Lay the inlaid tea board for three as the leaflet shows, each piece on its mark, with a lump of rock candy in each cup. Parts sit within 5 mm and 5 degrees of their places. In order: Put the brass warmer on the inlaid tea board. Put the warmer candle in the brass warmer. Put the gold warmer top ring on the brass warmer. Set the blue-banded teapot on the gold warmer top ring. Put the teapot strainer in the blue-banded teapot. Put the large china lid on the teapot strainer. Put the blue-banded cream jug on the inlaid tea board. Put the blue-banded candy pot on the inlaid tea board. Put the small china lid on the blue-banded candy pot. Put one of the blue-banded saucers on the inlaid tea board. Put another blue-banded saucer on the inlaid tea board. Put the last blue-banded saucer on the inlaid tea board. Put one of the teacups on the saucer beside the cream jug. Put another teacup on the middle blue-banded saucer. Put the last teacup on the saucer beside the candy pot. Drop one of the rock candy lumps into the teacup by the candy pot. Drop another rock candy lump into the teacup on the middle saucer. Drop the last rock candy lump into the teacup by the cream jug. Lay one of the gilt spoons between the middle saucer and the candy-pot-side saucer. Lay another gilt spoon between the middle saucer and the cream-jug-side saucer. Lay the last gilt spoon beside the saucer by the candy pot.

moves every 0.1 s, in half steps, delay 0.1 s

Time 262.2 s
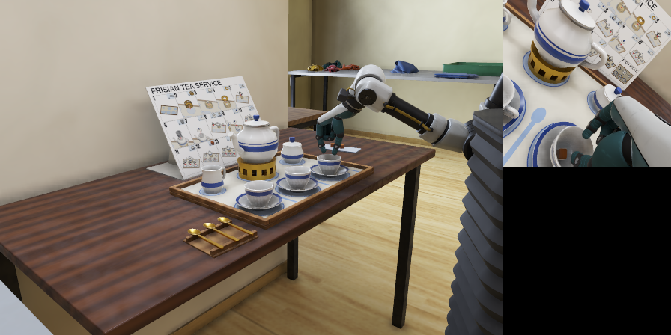C518 R556580539500600500425500567009t524532625i515569626m506542577r490540567l479539559e642566500

Rt535554461i510563473m497600527r493574548l487539544
Rt503556456i509540475m500596493r493604512l478576525
Rt490536470i506516486l483575497
Rt492513489i503504496m502512491r500527487l494536489
Rt499498502i498490510m500493506r500502498l500510492
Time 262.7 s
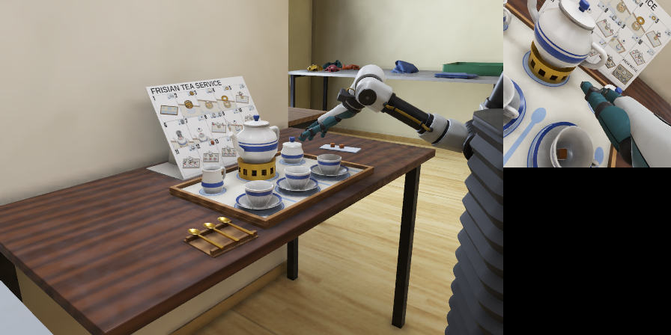C518 R556580539500600500425500567029t561601574i525641599m504650605r483640603l459614594e642566500

Rt498485511i491461526m499453521r501474515l501495503
Rt488472514i490429527m500411501r503432511l507462511
Rt475460509i495422514m502411467r506409477l516428492
Rt467458496i500449501m503445453r506432451l516434468
Ri501477497m502483469r503471456l519468461
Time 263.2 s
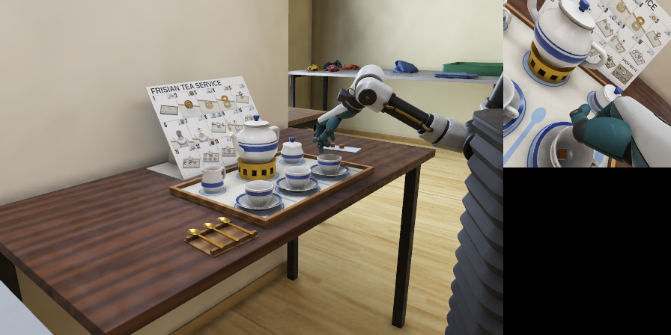C518 R556580539500600500426500567000t542568589i516564628m505551598r488552602l463553596e642566500

Rt487485494i500495499l507494475
Ri500496499m500499494r500499493l501499490
Rt498509505i502507501m499495497r501496495l501497496
Rt499512506i502507502m499498492r500500493l500500494
Rt499512506i502507501m499499492r500500493l500500494
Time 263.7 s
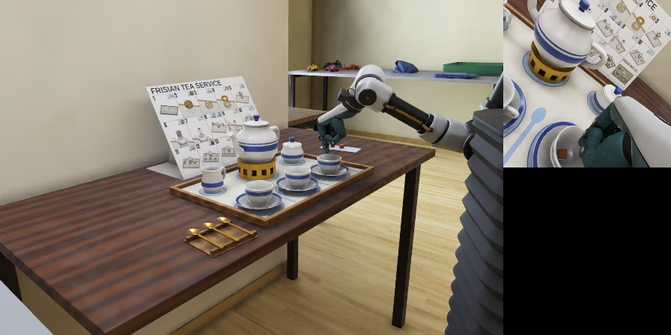C518 R556580539500600500425500567000t523551585i517555626m506541576r490538567l478537561e642566500

Rt498492515i503507501m500499492r500500493
Rt497479518i503507501m500499493
Rt500482517i502507500
Rt500485514i501506500
Rt500489511
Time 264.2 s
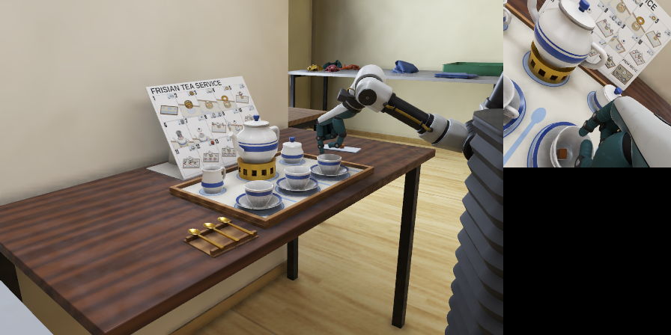C518 R556580539500600500426500567001t521539606i521568628m505540564r490538559l478538555e642566500

Rt499488510i500498499
Rt499487509
Rt499489507i500497499
Rt499491506i500497499
Rt498490505i500497498
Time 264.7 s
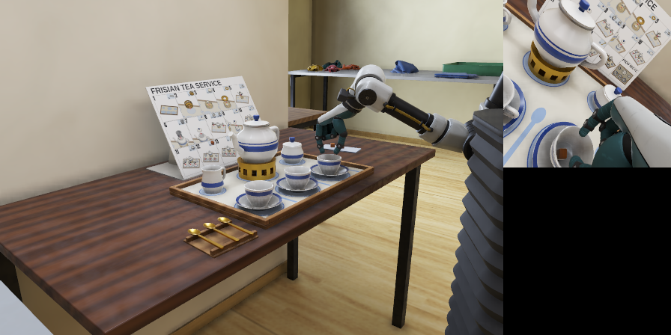C518 R556580539500600500426500567018t520521622i521567627m505540564r490538559l478538555e642566500

Rt498488503i500497499
R506496492t498485502
R515494481t498484500
R523500469t498484498
R525510465t498486497
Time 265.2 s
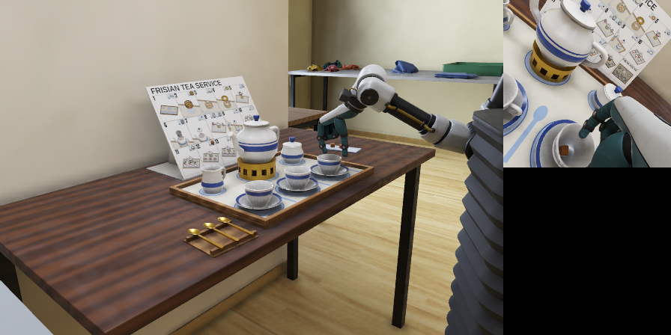C518 R557579538500600500426500567037t516500626i521564626m505540564r490538559l478538555e643567499

R520524472
R510534485
R504536496
R501532499
R500520497
